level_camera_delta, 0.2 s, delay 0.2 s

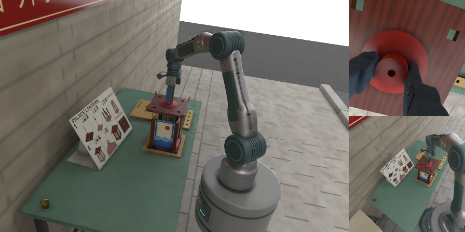R 51 683 1321, 0 100 -1, 18 1 98, 39. Base. Camera 985, 6 51 86, 99 -11 0

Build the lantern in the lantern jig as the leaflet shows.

R501511503500500500490 B500500500
